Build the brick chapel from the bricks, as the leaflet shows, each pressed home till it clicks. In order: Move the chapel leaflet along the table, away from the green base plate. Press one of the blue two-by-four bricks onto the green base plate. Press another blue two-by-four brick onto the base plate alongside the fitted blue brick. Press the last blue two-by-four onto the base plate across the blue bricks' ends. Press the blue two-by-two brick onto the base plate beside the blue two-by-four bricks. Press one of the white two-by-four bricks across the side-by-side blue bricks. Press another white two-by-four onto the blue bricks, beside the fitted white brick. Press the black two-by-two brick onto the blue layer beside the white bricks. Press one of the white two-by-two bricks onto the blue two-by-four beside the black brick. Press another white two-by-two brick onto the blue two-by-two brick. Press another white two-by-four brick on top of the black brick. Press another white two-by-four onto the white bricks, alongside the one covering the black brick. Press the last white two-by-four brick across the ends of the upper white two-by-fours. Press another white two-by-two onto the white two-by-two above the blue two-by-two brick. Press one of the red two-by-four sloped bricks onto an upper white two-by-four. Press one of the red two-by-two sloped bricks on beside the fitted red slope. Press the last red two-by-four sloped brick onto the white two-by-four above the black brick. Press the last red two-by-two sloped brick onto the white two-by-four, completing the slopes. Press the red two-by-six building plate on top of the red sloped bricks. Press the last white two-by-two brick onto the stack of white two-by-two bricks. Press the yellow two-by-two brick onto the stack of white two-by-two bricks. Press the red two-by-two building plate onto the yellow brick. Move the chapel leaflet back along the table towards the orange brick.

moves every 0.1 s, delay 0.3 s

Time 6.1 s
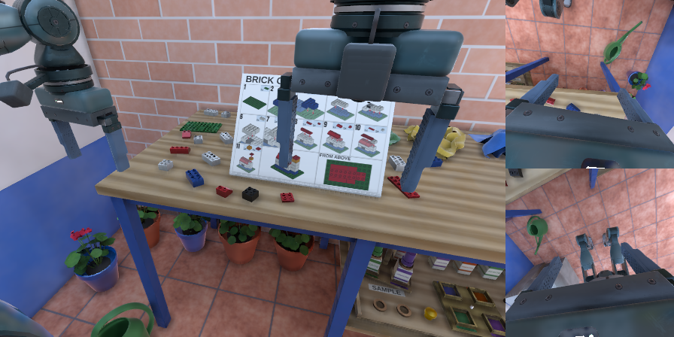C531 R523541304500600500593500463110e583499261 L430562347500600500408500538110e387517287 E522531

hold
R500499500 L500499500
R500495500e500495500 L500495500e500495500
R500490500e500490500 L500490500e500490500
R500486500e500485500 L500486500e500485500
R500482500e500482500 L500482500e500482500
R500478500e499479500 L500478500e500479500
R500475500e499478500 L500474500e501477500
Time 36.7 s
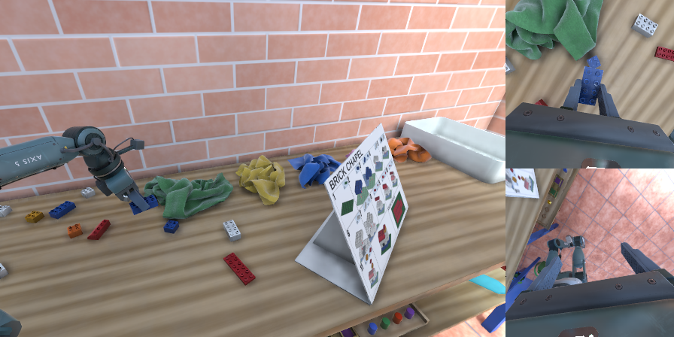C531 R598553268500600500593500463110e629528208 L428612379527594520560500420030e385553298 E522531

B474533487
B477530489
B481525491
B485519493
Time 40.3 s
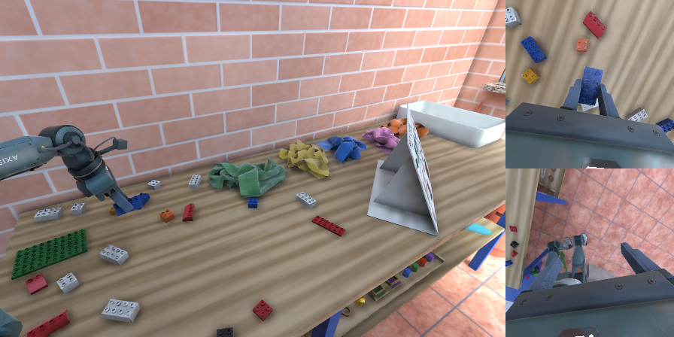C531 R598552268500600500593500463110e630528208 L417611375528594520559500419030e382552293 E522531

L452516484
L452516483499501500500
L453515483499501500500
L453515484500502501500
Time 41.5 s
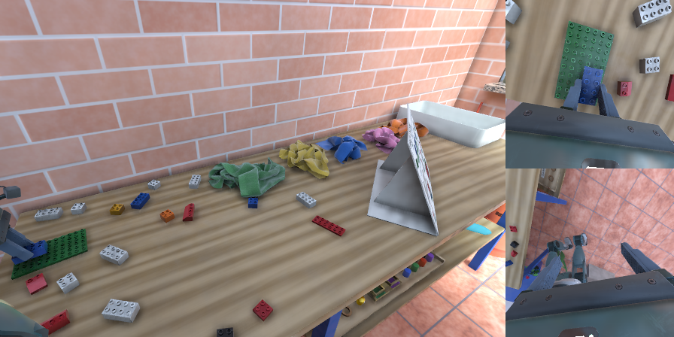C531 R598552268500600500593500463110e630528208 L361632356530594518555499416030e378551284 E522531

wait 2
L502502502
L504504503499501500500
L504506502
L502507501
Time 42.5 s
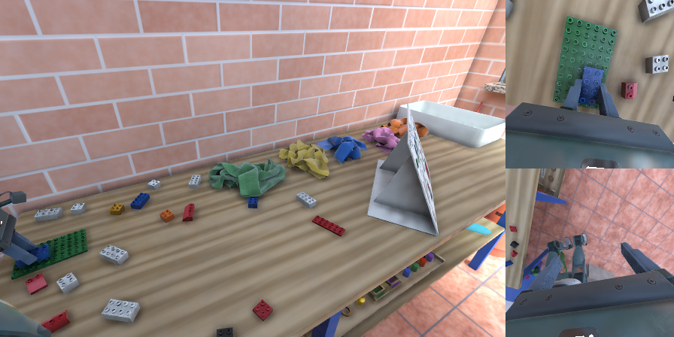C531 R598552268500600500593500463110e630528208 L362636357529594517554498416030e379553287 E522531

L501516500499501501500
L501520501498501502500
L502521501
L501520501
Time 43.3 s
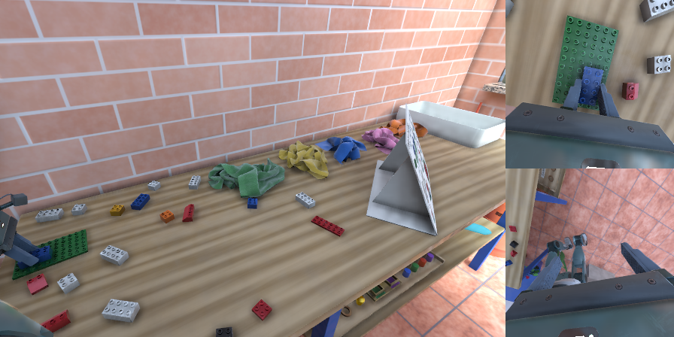C531 R598553269500600500593500463110e629528209 L361636358529594518554499416030e379555290 E522531

L500506500
hold
L500505500
L500502500
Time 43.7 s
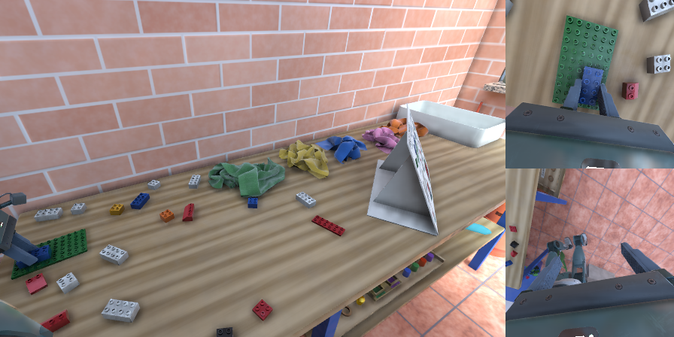C531 R598553269500600500593500463110e629528208 L361636357529594518554499416030e379554288 E522531

L500499500
L499498499
L499499499
L499501500
L500504500
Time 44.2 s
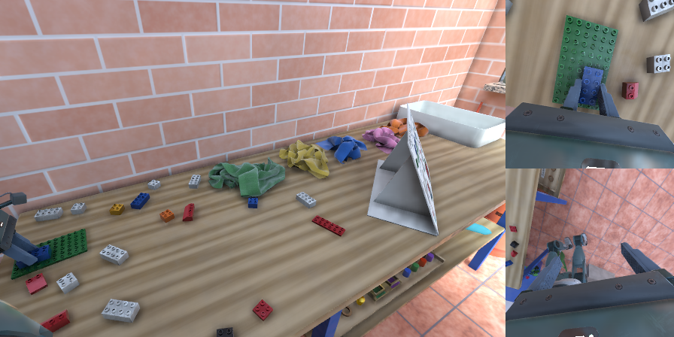C531 R598552268500600500593500463110e630528208 L362636357529594517553498415030e379554288 E522531

L500507500
L501510500500500501500
L501514501
L502517501498500501500
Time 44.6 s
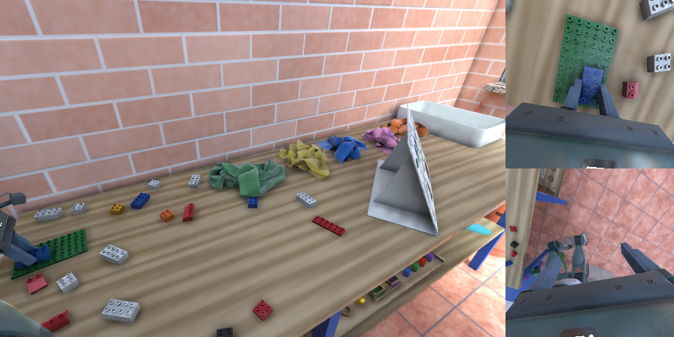C531 R598552268500600500593500463110e629528208 L361636356529594517553499416030e379554288 E522531

L502517501
L502516501
L501509501
L500503500499500500500
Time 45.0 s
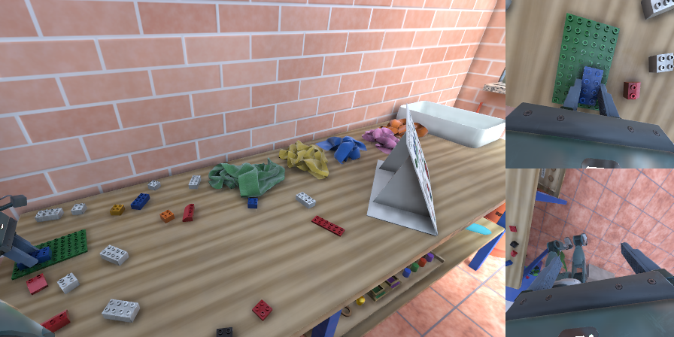C531 R598553269500600500593500463110e629528208 L360637357529594518554499416030e379555290 E522531

L500502500
hold
hold
hold
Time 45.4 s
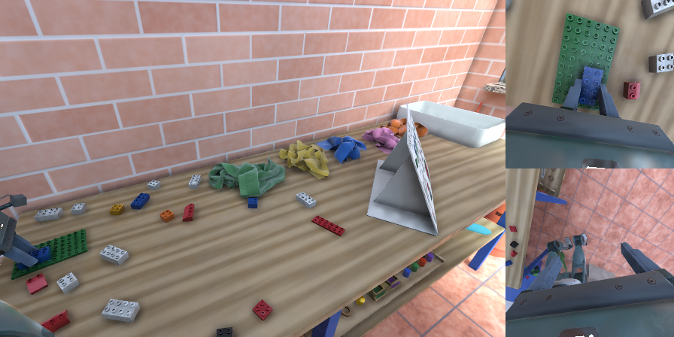C531 R598552268500600500593500463110e630528208 L361637356529594518554499416030e379554288 E522531

E502500
E519502
E548505
E580509
E600511
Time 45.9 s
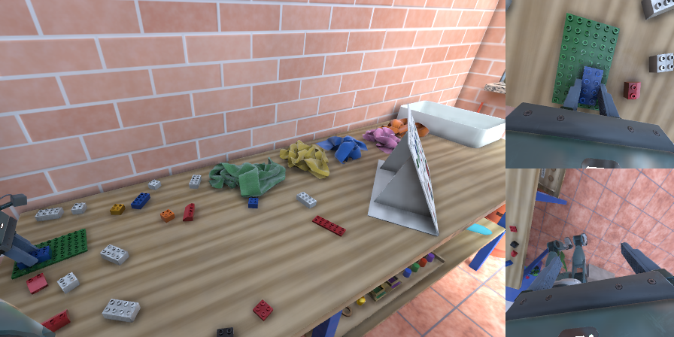C531 R598552268500600500593500462110e629528207 L362637357529594517553499415030e380554289 E522531

E600511
E579509
hold
hold
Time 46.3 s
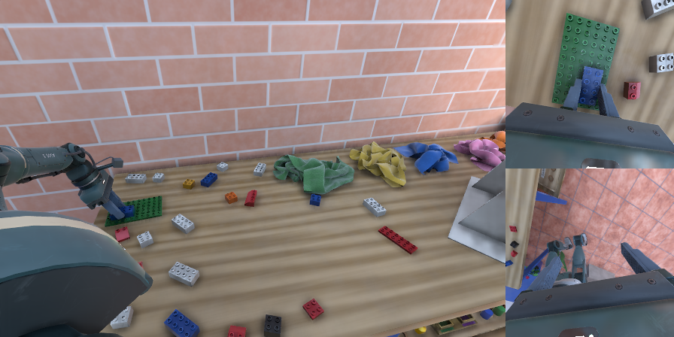C533 R606551228500600500571500430110e612527160 L421636400534594505517499402030e412553330 E545533

hold
hold
hold
hold
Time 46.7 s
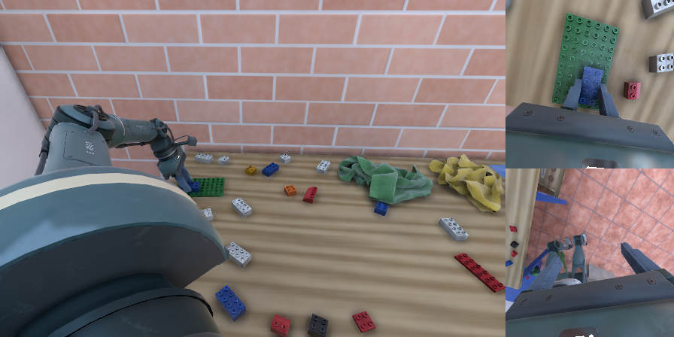C534 R605551211500600500559500420110e600527143 L450636410534594500502499400030e429553342 E554534

hold
L500501499499501500510
L500501499499501500509
L501501500500500501500
hold
L501495500500501500500
L501483498500503499500
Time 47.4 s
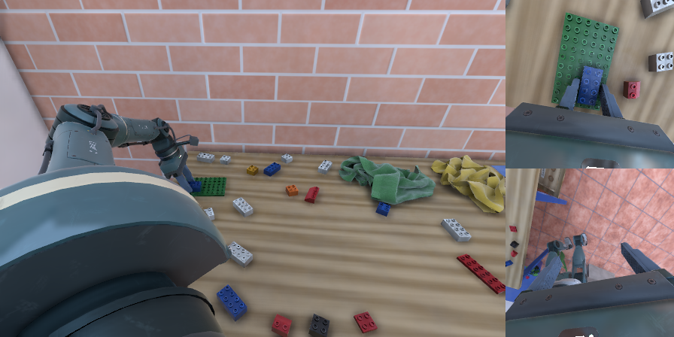C534 R605551211500600500559500419110e600527142 L450636410534594499501498400039e430553342 E554534

L503476493500507500540
L506481484500513500500
L510491477500517500500
L511497474500519500500e486495490
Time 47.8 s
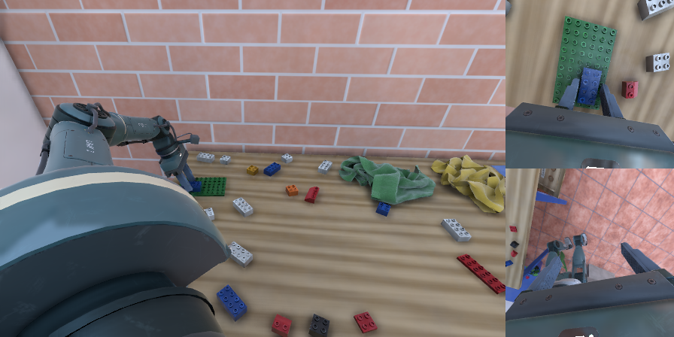C534 R605551211500600500559500419110e600527142 L450631409534594498497499400039e427550341 E554534

L512498472499519500500e488497492
L512499472499519500500e490497492
L512500473500519500500e491497493
L511500473500519500500
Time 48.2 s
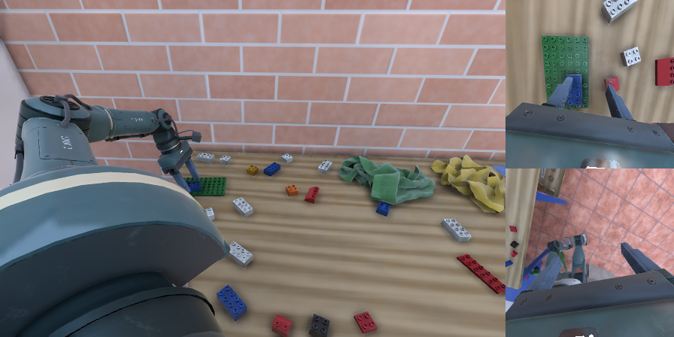C534 R605551211500600500559500419110e600526143 L455627399532594490472499404072e421547336 E554534

L511499473499519499500
L511500473499519500500
L512500473500518500500
L512499473500518500500
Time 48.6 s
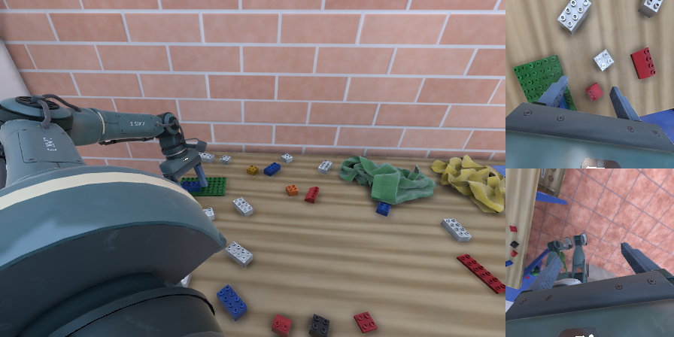C534 R605551211500600500559500419110e600527143 L460627387528594481446499416079e417546333 E554534

L511499473500519500500
L511500473499519500500
L511500473499519499500
L511499474500519499500
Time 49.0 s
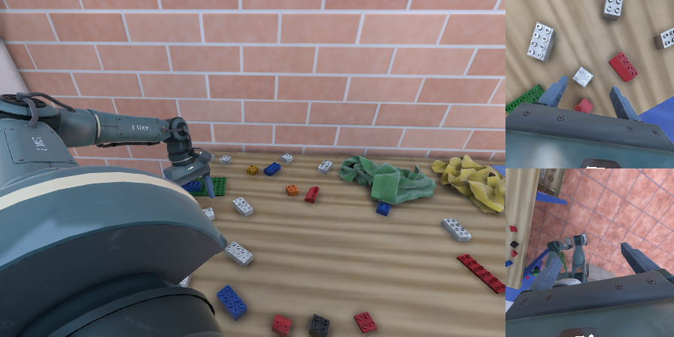C534 R605551211500600500559500419110e600527143 L464627377522594475427499432079e416545332 E554534

L511499474500518500500
L510500474500518500500
L510500473500519500500
L511499473499519500500
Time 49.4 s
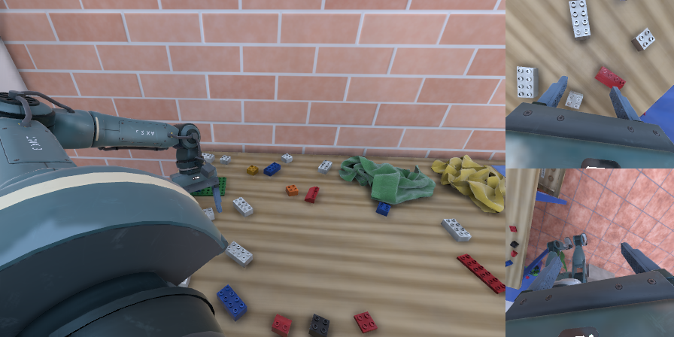C534 R605551211500600500559500419110e600527143 L469626365515594469410500456079e415544331 E554534

L511499474499519500500
L511500475500518500500
L511500474500518500500
L511499474500519500500
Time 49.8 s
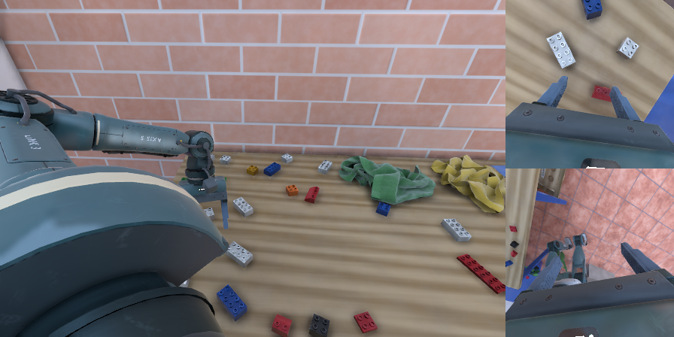C534 R605551211500600500559500419110e600527143 L473626353506594466401500483079e415544331 E554534

L511499474499519500500
L511500474499519500500
L511500475500519500500
L511499475500519499500
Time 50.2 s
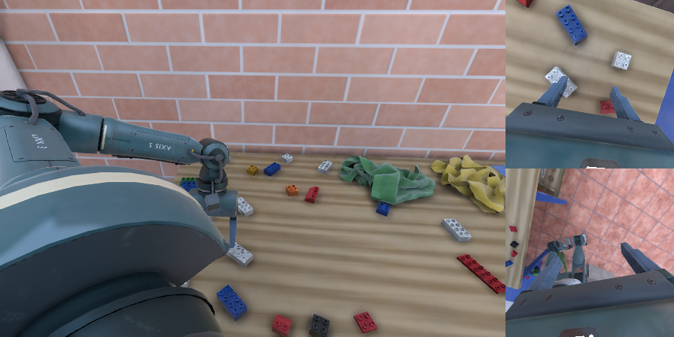C534 R605551211500600500559500419110e600527143 L478626342496594467401500512079e417544333 E554534

L511499475499518500500
L511500475499518500500
L511500475500519500500
L511501475500519500500
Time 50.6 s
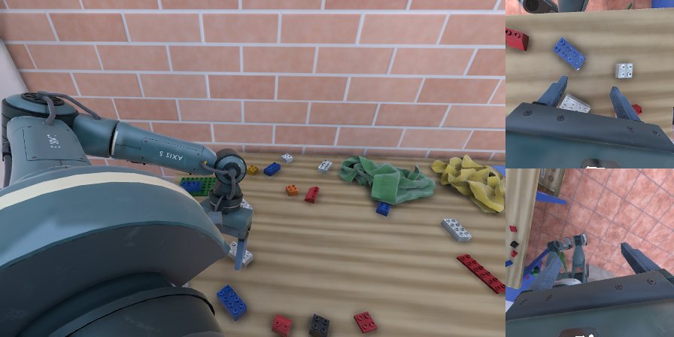C534 R605551211500600500559500419110e600527143 L483625330486594469410500543079e422547337 E554534

L510504477500517500500
L507509484500513500500
L503510491499509500500
L501506497499505500500
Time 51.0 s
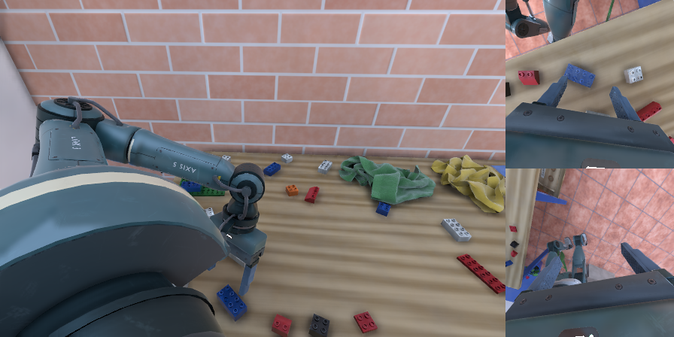C534 R605551211500600500559500419110e600527143 L487625320478594474423500564079e428550342 E554534

hold
L500500500
hold
L500504500
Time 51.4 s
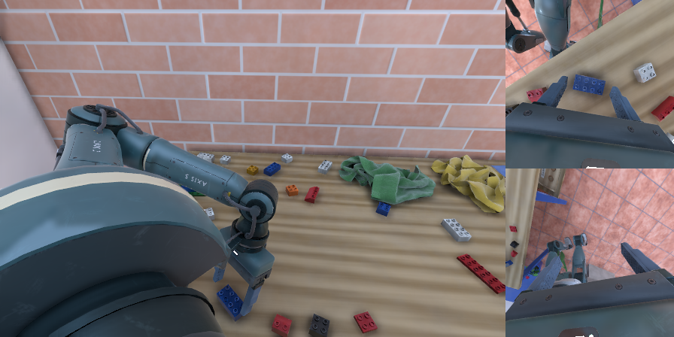C534 R605551211500600500559500419110e600527142 L489629315475594477434501575079e433554345 E554534

L500512501501500500500
L500517502
L500517501e506503503
L500513500e506501503
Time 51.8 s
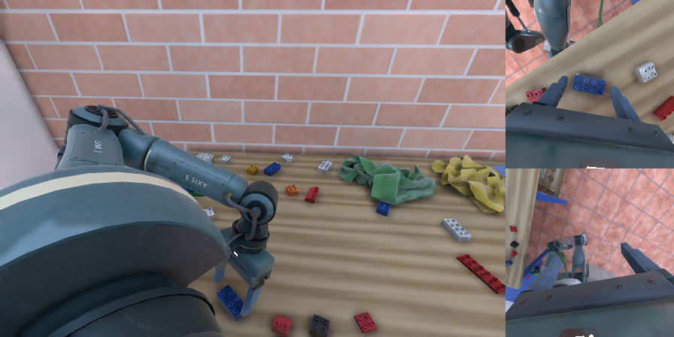C534 R605551211500600500559500419110e600527143 L489631316474594477434500575079e434555345 E554534

L501506501
hold
L500500500
L500500500500500500460
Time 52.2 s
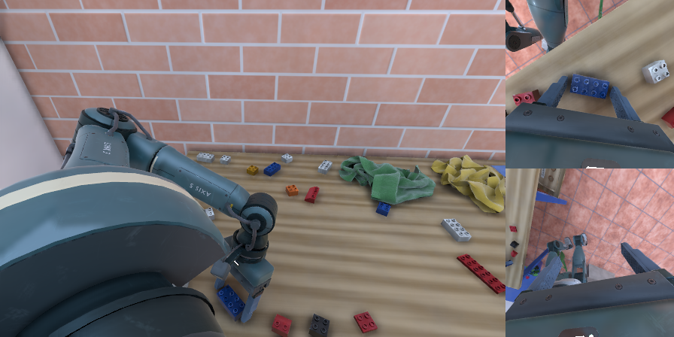C534 R605551211500600500559500419110e600527143 L489636316474594478434500575079e436555346 E554534

L500500500500500500460
L500500500500500500460
L500500500500500500460
L500500500500500500490
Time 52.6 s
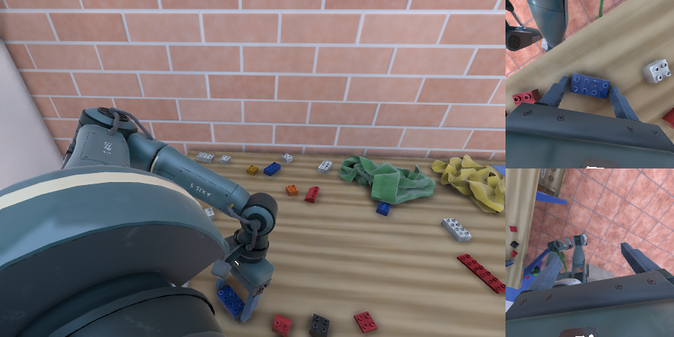C534 R605551211500600500559500419110e600527143 L489636316475594478434500575067e436555346 E554534

L500500500500500500490
L500500500500500500490
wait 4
L499492501500494500500
L499484503500487500500
L498484507500483500500
L496488511500481500500
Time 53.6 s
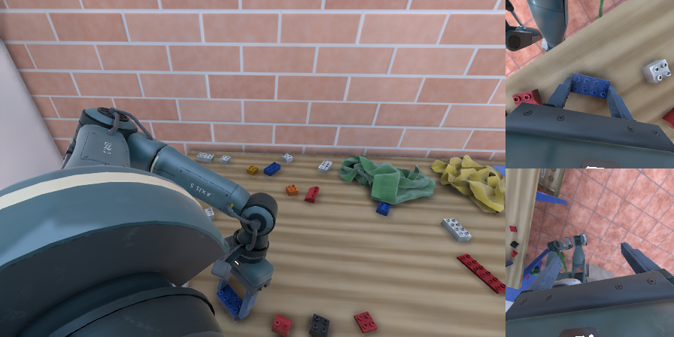C534 R605551211500600500559500419110e600527143 L489636316475594478434500575062e436555346 E554534

L495491514500481500500
L494493515500481500500
L495495516500481500500
L495497516500481500500
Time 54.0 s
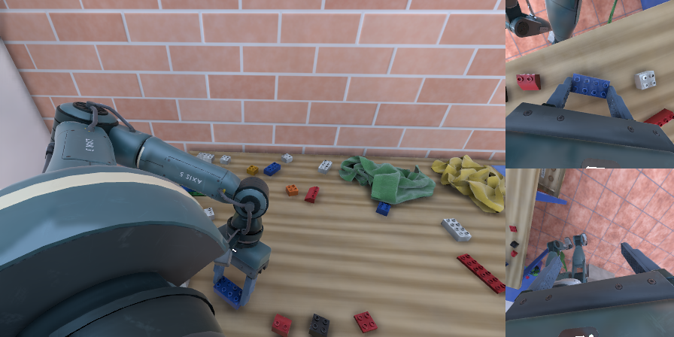C534 R605551211500600500559500419110e600527143 L488630319481594472418500557062e429551342 E554534

L494498517500481500500
L494499517500481500500
L494499517500481500500
L494499517501481500500
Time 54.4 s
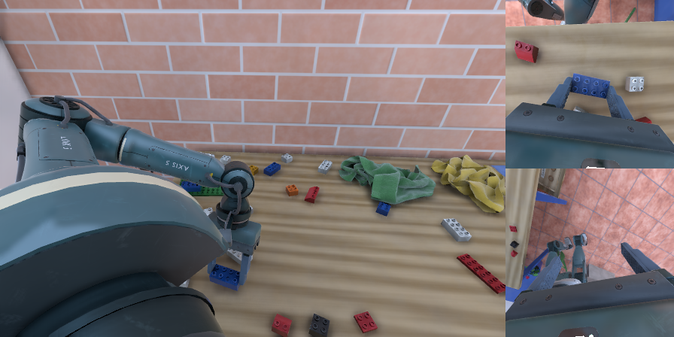C534 R605551211500600500559500419110e600527143 L486628326489594468405500532062e422548338 E554534

L494499517501481500500
L494499517500481500500
L494499518500481500500
L495499518500481500500
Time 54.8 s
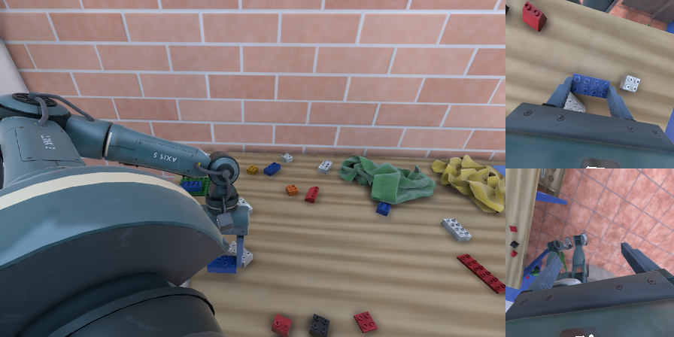C534 R605551211500600500559500419110e600527143 L483627334500594466400500499062e417544332 E554534

L494498517500481500500
L494498517500481500500
L494499518500481499500
L494499518501482500500
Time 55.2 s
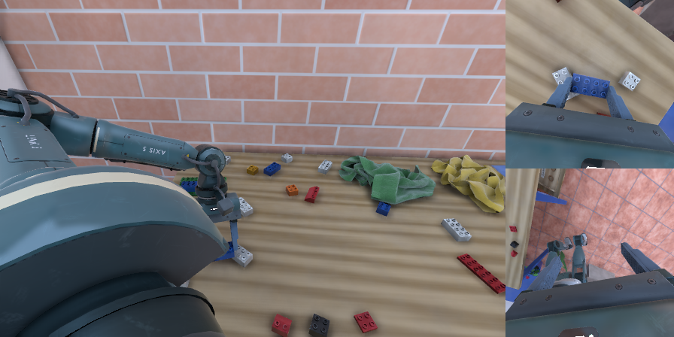C534 R605551211500600500559500419110e600527143 L481627341509594467404500474062e415543330 E554534

L494499518501481500500e495501494
L494499518500481500500
L494499518500481500500
L493499518500481500500
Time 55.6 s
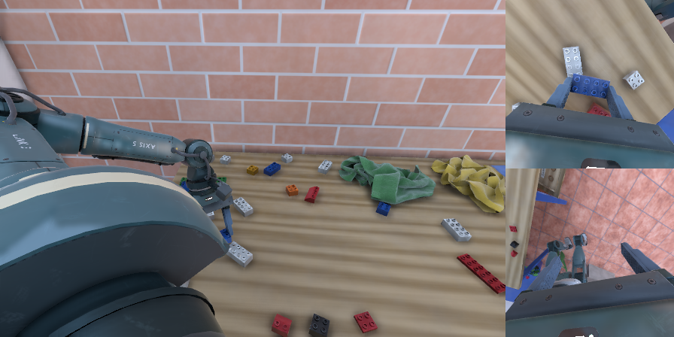C534 R605551211500600500559500419110e600527143 L478627348518594471415500447062e412541327 E554534

L494498518500481500500
L494499519500481500500
L493499519501481500500
L493499518500481500500
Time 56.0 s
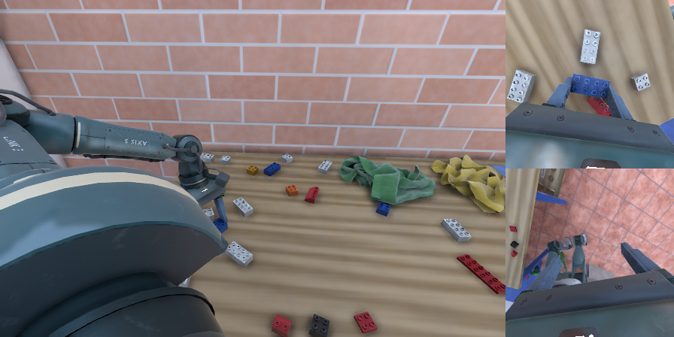C534 R605551211500600500559500419110e600527142 L476626356526594477434500425062e410541325 E554534

L493498519500481500500
L493499519500481500500e498503498
L493499519501481500500
L493499518501481500500
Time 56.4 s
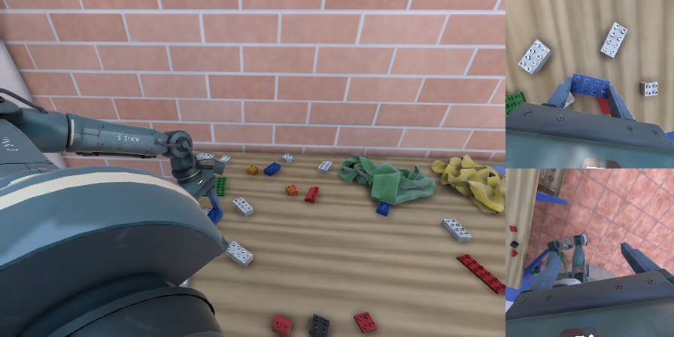C534 R605551211500600500559500419110e600527143 L473626366531594487462500408062e409540324 E554534

L493499518500481500500
L493498519500481500500
L493498519500481500500
L493499519500481500500
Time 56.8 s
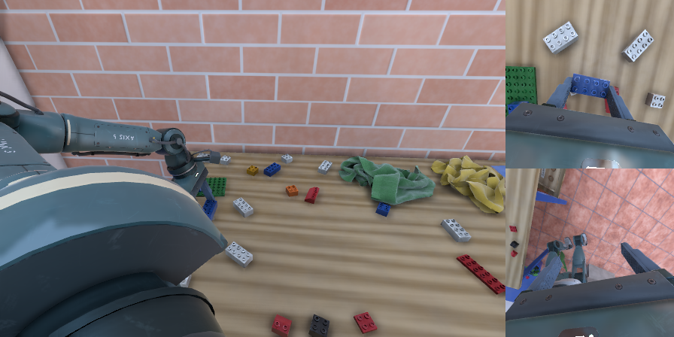C534 R605551211500600500559500419110e600527142 L470626373534594496486500401062e409541323 E554534

L493499519501481500500
L492499519501481500500
L492499518500481500500
L492499518500481500500
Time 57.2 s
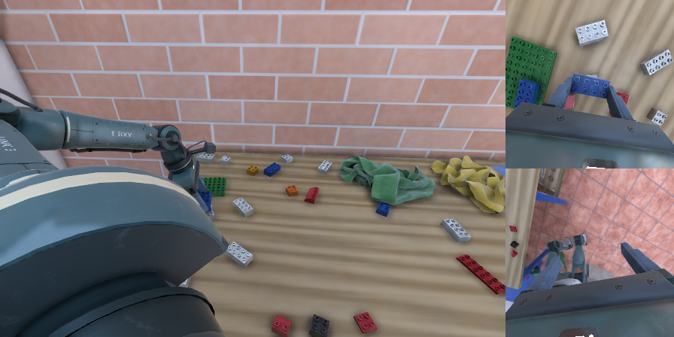C534 R605551211500600500559500419110e600527142 L467625381534594505515500401062e409540324 E554534

L492499519500481500500
L492498519500481500500
L492498518501481500500e502503503
L491499518501481500500
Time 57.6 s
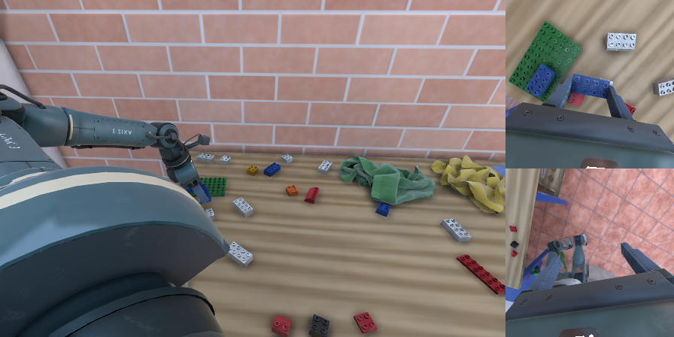C534 R605551211500600500559500419110e600527142 L464625389531594515543500410062e410540325 E554534

L491499518500481500500
L491499518500481500500
L492499518500481500500
L492499518500481500500
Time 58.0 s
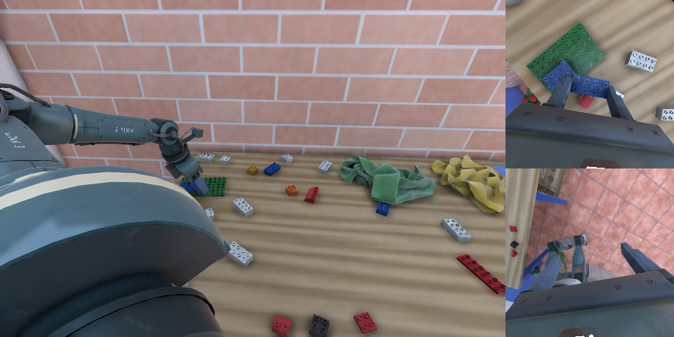C534 R605551211500600500559500419110e600527142 L460624398525594523567500426062e411540326 E554534

L491499518500481500500
L491499517500481500500
L491500517501481500500
L492501518501481500500
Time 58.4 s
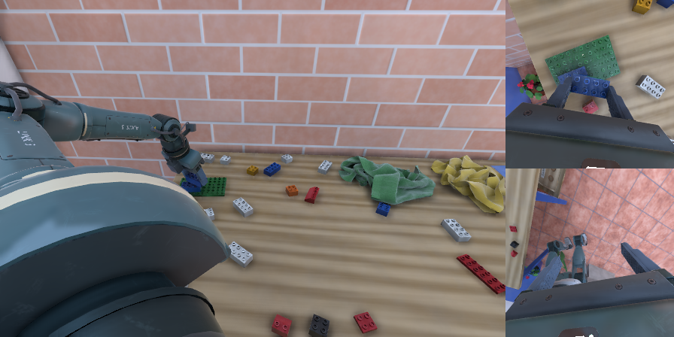C534 R605551211500600500559500419110e600527142 L456624406518594529586500449062e414541329 E554534

L491504517500481500500
L492507515500481500500
L494511510500484500500
L497512505500488500500
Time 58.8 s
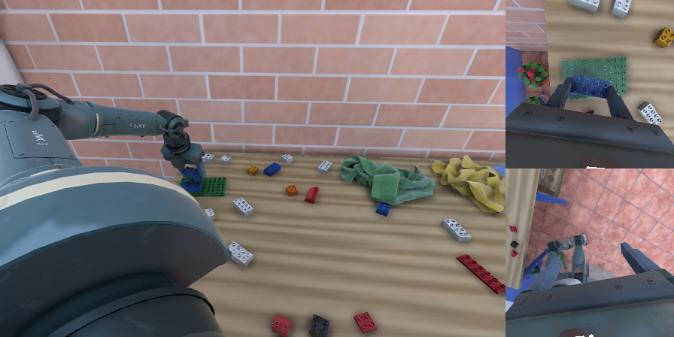C534 R605551211500600500559500419110e600527142 L452624413508594533597500475062e417542333 E554534

L498508502500493500500
hold
hold
hold
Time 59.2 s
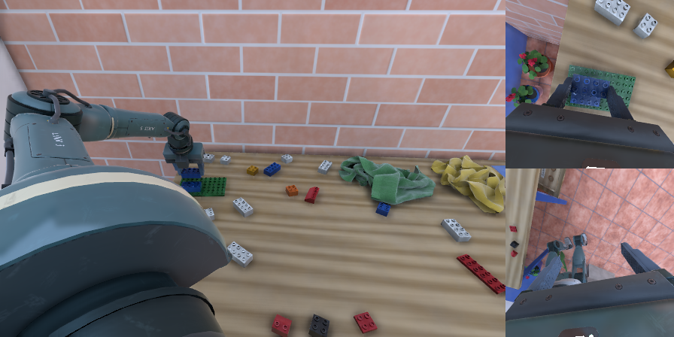C534 R605551211500600500559500419110e600527142 L450628418500594534600500501062e422546337 E554534

hold
L501501501
L501504501
L501508501
L500511500
L500511499
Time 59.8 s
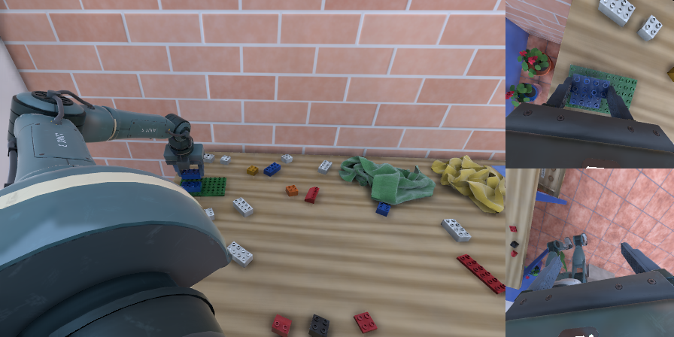C534 R605551211500600500559500419110e600527142 L450629419500594534600500501062e422546338 E554534

L500509498
L500506499
L500504499
L500503500
